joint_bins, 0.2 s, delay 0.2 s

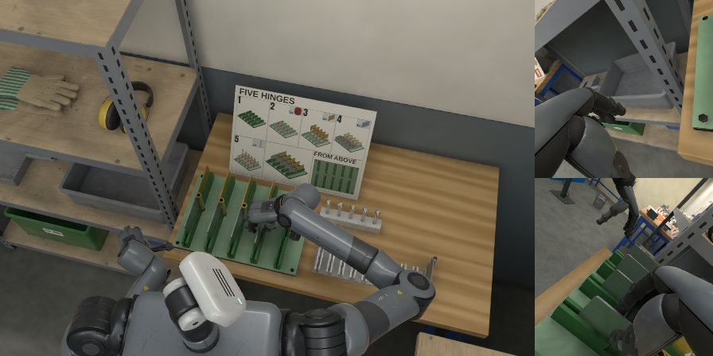R joints 35 53 -52 116 78 -53 -30, 470 -41 93, 1 8 -100, 8 99 9, 14, tips 17 31 123, 25 62 125, 6 62 125, -13 40 66. L joints -26 26 -20 132 -17 -79 60, 385 294 56, 0 0 -100, -82 -57 0, 96, tips 17 13 122, 29 -106 123, 6 -107 125, -18 -107 121. Torso joints 784. Base. Camera -193 -179 1537, 50 8 -86, 11 -99 -3

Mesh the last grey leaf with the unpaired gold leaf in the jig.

126 140 137 136 139 124 127 39 128 128 128 128 128 128 128 128 128 128 128 128 128 128 128 128 128 128 128 255 128 128 128 128 128 128 128 128 128 128 128 128 128 128 128 128
